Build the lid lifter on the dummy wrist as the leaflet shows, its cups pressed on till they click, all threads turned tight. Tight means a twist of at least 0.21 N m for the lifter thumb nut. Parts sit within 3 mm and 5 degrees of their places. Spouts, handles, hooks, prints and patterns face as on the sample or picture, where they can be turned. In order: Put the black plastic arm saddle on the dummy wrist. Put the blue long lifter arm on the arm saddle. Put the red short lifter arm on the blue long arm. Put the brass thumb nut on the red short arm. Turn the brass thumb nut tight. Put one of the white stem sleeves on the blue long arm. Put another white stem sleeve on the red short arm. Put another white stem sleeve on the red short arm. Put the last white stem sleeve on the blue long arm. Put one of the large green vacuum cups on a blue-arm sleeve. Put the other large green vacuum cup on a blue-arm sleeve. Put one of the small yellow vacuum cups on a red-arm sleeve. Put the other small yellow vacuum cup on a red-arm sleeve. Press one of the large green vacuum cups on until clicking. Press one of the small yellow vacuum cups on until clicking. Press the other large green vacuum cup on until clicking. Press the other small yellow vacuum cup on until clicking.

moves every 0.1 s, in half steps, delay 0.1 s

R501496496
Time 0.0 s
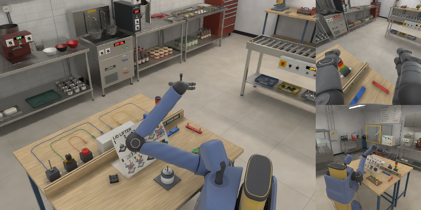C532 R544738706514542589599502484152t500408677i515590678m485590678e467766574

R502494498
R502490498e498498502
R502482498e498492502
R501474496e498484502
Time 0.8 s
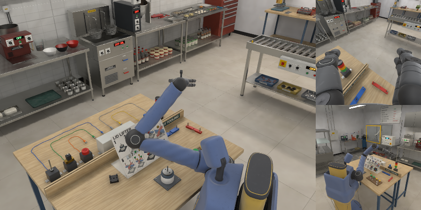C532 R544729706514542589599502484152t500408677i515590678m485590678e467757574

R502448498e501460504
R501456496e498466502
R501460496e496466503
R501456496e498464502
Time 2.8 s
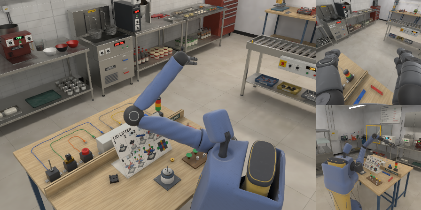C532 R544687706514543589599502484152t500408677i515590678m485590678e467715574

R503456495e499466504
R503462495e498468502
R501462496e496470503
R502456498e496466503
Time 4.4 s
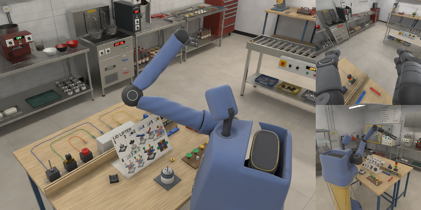C532 R544654706514543589599502483152t500408677i515590678m485590678e467682574

R501464496e496468503
R503472495e496478503
R501478496e499488504
R501486496e499496504
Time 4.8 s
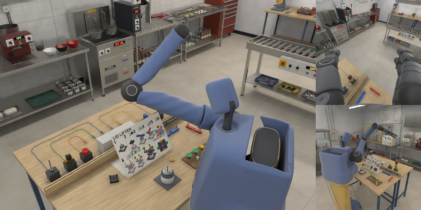C532 R544649706514543589599502484152t500408677i515590678m485590678e467676574

hold
hold
R501496496
hold
hold
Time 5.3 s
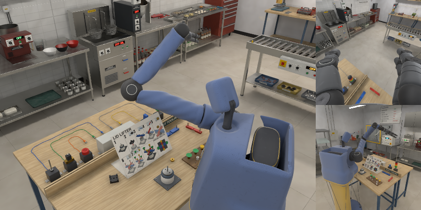C532 R544648706514543589599502484152t500408677i515590678m485590678e467676574

B500501498
B498506490
B494513477
B491521464
B489528451
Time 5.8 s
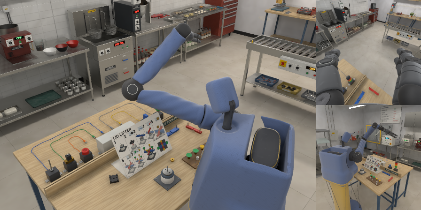C532 R553649704518543589598502479152t500408677i515590678m485590678e471675575

B487534441
B485538433
B484542427
B484545423
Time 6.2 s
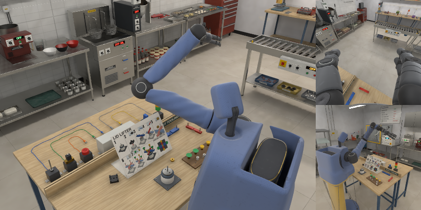C532 R590648691534543584592502462152t500408677i515590678m485590678e487675581

B484545422
B484543425
B484541428
B486537436
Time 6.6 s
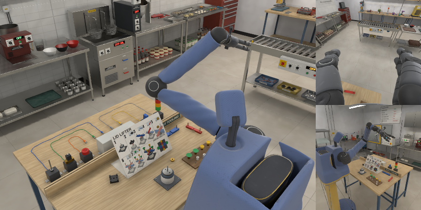C532 R631648668551543574582502442152t500408677i515590678m485590678e506676583

B488531446
B490525457
B492518469
B496509483
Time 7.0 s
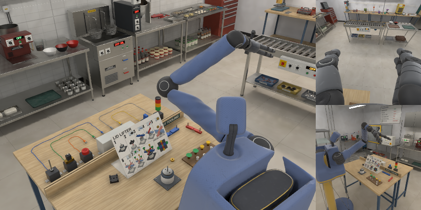C532 R655648647562543566572502431152t500408677i515590678m485590678e517676582

hold
hold
hold
hold
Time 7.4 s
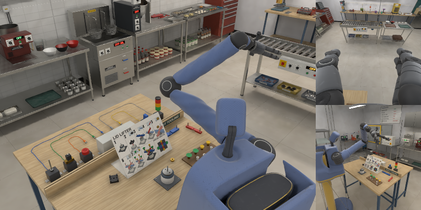C532 R658649645563543565571502429152t500408677i515590678m485590678e518676582

hold
hold
hold
hold
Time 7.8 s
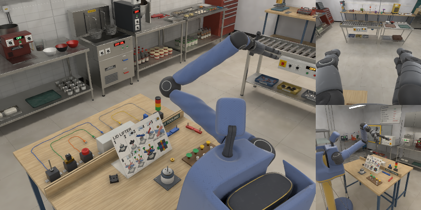C532 R657648644563542565571502429152t500408677i515590678m485590678e518675582

R492492499503500495500t500504500i500496500m500496500
R482482501508500489500t500512500i500488500m500488500
R470474503513498482500
R464468506517498477500t500510499i500489499m500489499e482586513
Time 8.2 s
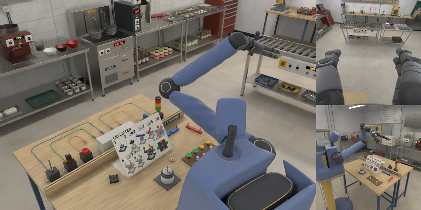C532 R655646646565537566571501430144t500416677i515582679m485582679e514682581

R455460509520496471500t500508499i500490499m500490499e488618528
R447456512521496464500t500507500i500489500m500489500e483632519
R435452510522494460500t500506500i500488500m500488500e475628498
R424444506526492457500t500506500i500487500m500487500e476630490
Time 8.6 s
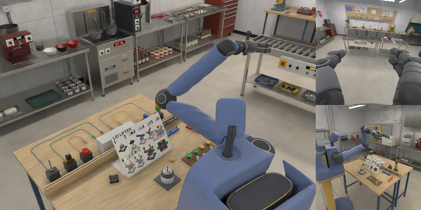C532 R646637649569513572573495432121t500426677i515569678m485569678e510705583

R419442501525490455500t500507500i500488500m500488500e485636494
R419446499523490454500t500508500i500488500m500488500
R417450499521492454500t500508500i500495500m500495500e521640515
R417452497521492456500t500509500i500495500m500495500e561656551
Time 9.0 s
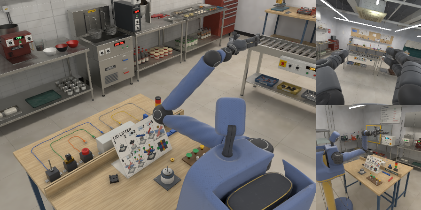C532 R628626650562480576574482435098t500434677i515555678m485555678e509730582

R414454494519492456500t500509500i500495500m500495500e588660571
R412458492519492454500t500510500e581636548
R404458485517490453500t500499500i500498500m500498500e561616525
R397460478517490453500t500513499i500488499m500488499
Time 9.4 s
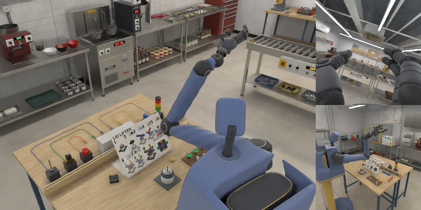C532 R610617650548454575569468436082t500445677i515550678m485550678e522756591

R397464474517494453500t500504500i500499500m500499500
R395470476517494453500t500515499i500490499m500490499
R397478476515494453500t500498500i500505500m500505500
R397482474515494453500
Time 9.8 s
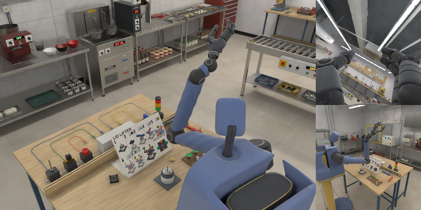C532 R587609645526434571559453435067t500454676i515544678m485544678e533772594

R394486470515496453500
R394490468515498455500
R393496466517498455500
R391500465517498453500
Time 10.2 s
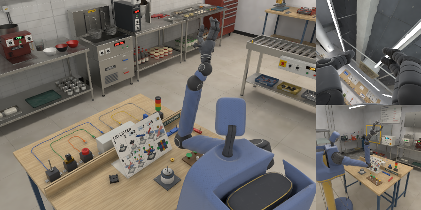C532 R565607640502424565544443431077t500449676i515549678m485549678e547784598

R395508464517500453500
R397512462517500455500
R399520464517500457500
R401524463517500457500
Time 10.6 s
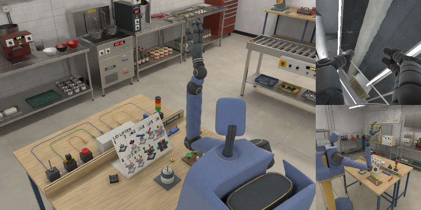C532 R542610634478420556524439424077t500449676i515549678m485549678e564791604

R401532463517500455500
R405536463517498455500
R409542464517498457500
R413548465517498457500
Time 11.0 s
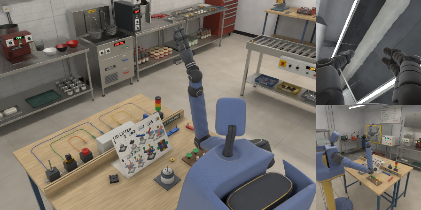C532 R521618627454425548506444417077t500449676i515549678m485549678e582792611

R413554463519496456500
R419558464518494459500
R424564466518494459500
R426568465515492457500
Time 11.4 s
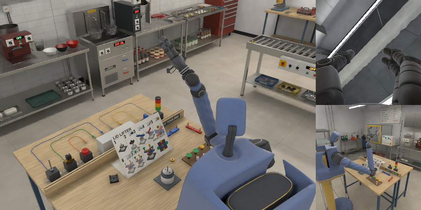C532 R503631620433436538492455411077t500449676i515549678m485549678e599788617

R430570467513492457500
R433576464513490457500
R437578463514488459500
R439578463512486460500
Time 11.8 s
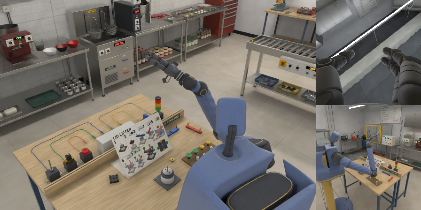C532 R488648613416455529486467407077t500449676i515549678m485549678e612779623

R441582459509486458500
R442584455507486458500
R446584452508486460500
R447584450507484458500
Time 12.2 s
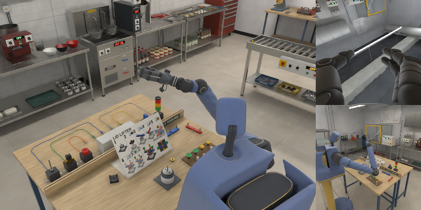C532 R474669604403481517487478403077t500449676i515549678m485549678e617769627

R451582449507484458500
R453582447507484458500
R454584443509484458500
R456582438509484458500
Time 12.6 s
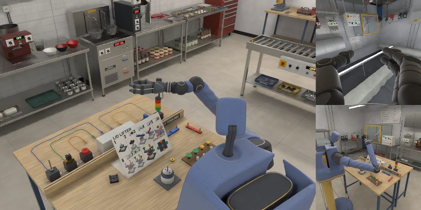C532 R465686594400505507493486401077t500449676i515549678m485549678e614756631

R460582438509486458500
R462582437509486456500
R464582437513486455500
R466580439515488455500
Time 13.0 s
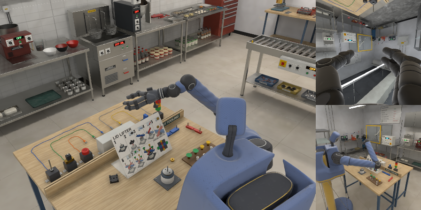C532 R457705582406533498500494400077t500449676i515549678m485549678e602742633

R470578438517488453500
R472576440517490453500
R475568445519492456500e419402487
R478558453520492460500e443376485
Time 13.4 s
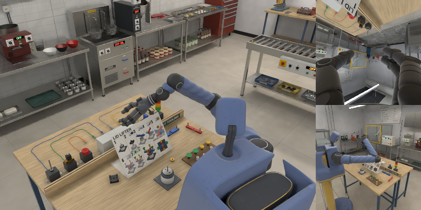C532 R451723570421561497508505400077t500449676i515549678m485549678e584723631

R483550456520494462500e452358479
R486546462523496464500e448352468
R486542464523496464500e440360457
R485532470520498471500e446380454
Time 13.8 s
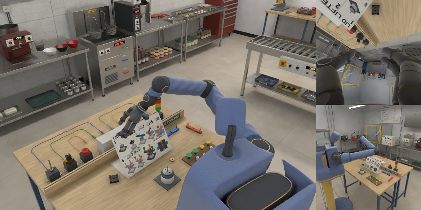C532 R447735562440580505515518403077t500449676i515549678m485549678e572693625

R488526474518498475500e452402455
R493518481513498482500e463428461
R494510487510500488500e473452472
R497504492e486478486
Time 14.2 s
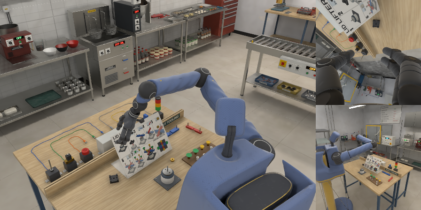C532 R446741558453587514519526405077t500449676i515549678m485549678e564676616

R499500494502500498500
hold
hold
hold
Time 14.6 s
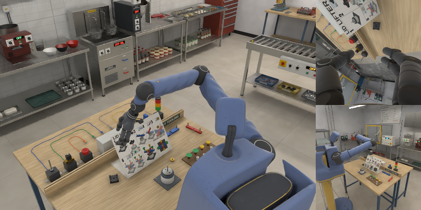C532 R446742558455588516520527406077t500449676i515549678m485549678e563674615

hold
hold
R499496492
hold
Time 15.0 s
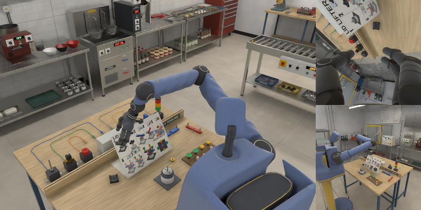C532 R445741558455588516520527406077t500449676i515549678m485549678e562674615

hold
hold
R493512497500500498500e506492499
R490530500499500496500e507476493
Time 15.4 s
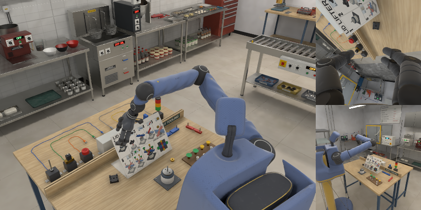C532 R445743558455588516520527406077t500449676i515549678m485549678e562673615

R482554501499500496500e506462487
R476574504e503452481
R471598507500500502500e497464482
R469612511503500506500e484516501
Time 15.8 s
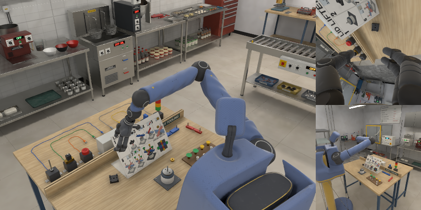C532 R440758559457589516520527406077t500449676i515549678m485549678e561664610

R467622511e470564515
R466624514498500500500e462584516
R466618514492498485500
R469608511487498468500
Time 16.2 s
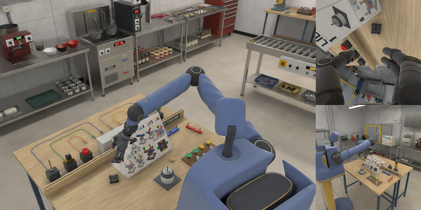C532 R434784563459590514521524405077t500449676i515549678m485549678e552677611

R471592511480500453500
R473582508477500447500
R478576503478500453500e403538441
R484574503484500464500e417518438
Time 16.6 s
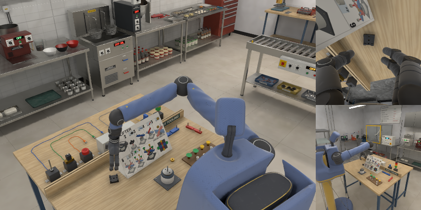C532 R429803565493600499526500404077t500449676i515549678m485549678e534688602

R492568501493500481500e445520458
R498560500e471534484
R502546500e490532500
R502530500
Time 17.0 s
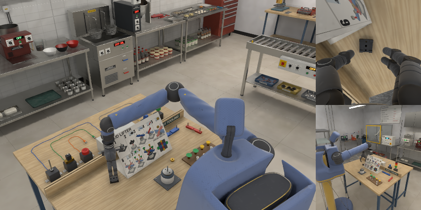C532 R428816565502600495526495404077t500449676i515549678m485549678e526693597

R500514498
hold
R500498498500500500500
R502498498
hold
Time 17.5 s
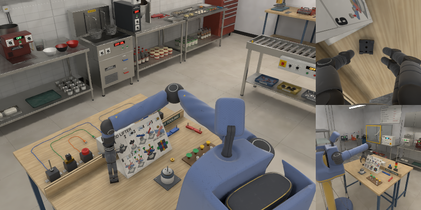C532 R428819565502600495526495404077t500449676i515549678m485549678e526694597

hold
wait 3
R502498500
hold
hold
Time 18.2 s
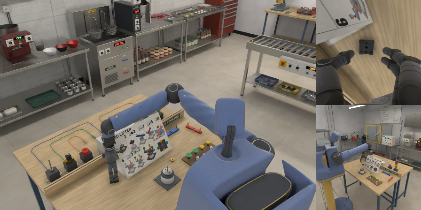C532 R428819565501600495526495404077t500449676i515549678m485549678e526694597

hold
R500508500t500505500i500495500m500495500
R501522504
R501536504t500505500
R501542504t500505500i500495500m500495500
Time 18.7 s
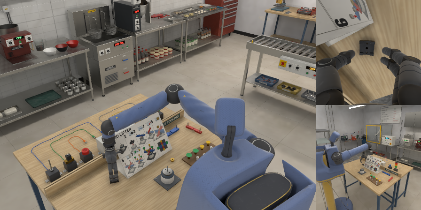C532 R428822566502600495526495404070t500453676i515545678m485545678e526697598

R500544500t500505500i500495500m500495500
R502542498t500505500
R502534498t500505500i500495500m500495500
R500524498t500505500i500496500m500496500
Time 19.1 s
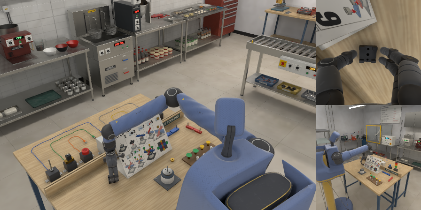C532 R429831567502600495526495404060t500458676i515541678m485541678e524703598

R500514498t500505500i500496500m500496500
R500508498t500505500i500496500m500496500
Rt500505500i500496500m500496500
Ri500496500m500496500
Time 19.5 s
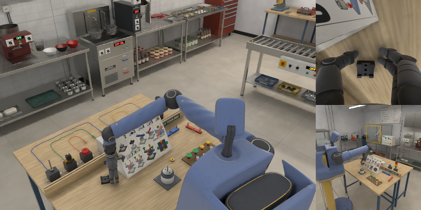C532 R428834567501600496526495404051t500463676i515536678m485536678e524704598

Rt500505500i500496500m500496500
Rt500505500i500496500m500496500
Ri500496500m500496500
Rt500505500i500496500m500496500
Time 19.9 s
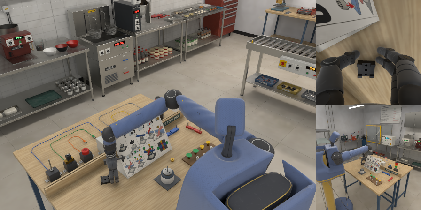C532 R428834567501600496526496404044t500465677i515532678m485532678e524704598

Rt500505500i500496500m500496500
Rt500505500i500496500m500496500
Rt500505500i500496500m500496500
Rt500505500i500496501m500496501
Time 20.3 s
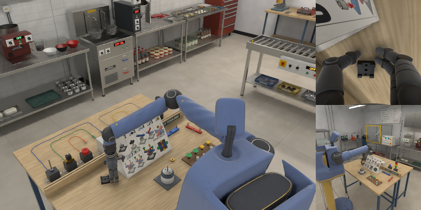C532 R428834567501600496526496404036t500468677i515527678m485527678e524704598

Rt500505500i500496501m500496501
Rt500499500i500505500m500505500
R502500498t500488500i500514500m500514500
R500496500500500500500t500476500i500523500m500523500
